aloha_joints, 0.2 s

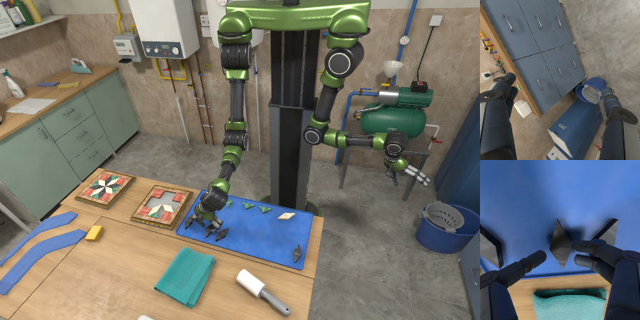R joints -6 19 72 -40 -96 -85, 579 -239 873, 0 0 -100, 4 100 0, 37, tips 0 -27 130, 12 26 131, -12 27 131. L joints 75 -18 124 -12 -100 -15, 156 585 952, 17 68 -71, -48 -58 -66, 126, tips 0 75 145, 12 -74 147, -12 -74 147. Torso joints 728. Base. Camera 1182 211 1874, -70 -30 -65, -32 94 -9
[1.301, -0.308, 2.156, -0.214, -1.744, -0.270, 1.00, 0.000, 0.075, 0.145, 0.012, -0.074, 0.147, -0.012, -0.074, 0.147, -0.103, 0.333, 1.260, -0.694, -1.673, -1.475, 0.29, 0.000, -0.027, 0.130, 0.012, 0.026, 0.131, -0.012, 0.027, 0.131, 0.728, 0.000, 0.000, 0.000]

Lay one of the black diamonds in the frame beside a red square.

[1.301, -0.308, 2.156, -0.214, -1.744, -0.270, 1.00, 0.000, 0.075, 0.145, 0.012, -0.074, 0.147, -0.012, -0.074, 0.147, -0.103, 0.325, 1.243, -0.692, -1.637, -1.468, 0.29, 0.000, -0.027, 0.130, 0.012, 0.026, 0.131, -0.012, 0.027, 0.131, 0.728, 0.000, 0.000, 0.000]
